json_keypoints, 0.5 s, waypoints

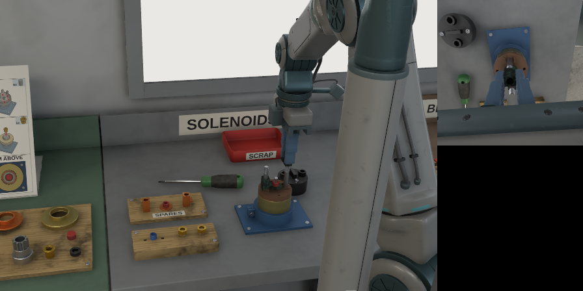R 489 100 157, 0 0 -100, -99 -14 0, 15. Base. Camera -546 326 730, 88 -7 -47, -6 -100 3
{"arm": {"points": [489.1, 100.0, 276.8, 506.6, 102.4, 156.8, 471.6, 97.5, 156.8]}, "base": [0.0, 0.0, 0.000]}

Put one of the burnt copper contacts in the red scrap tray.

{"arm": {"points": [544.4, 104.9, 299.3, 557.5, 106.8, 179.6, 537.6, 104.0, 179.1]}, "base": [0.1, 0.0, 0.000]}
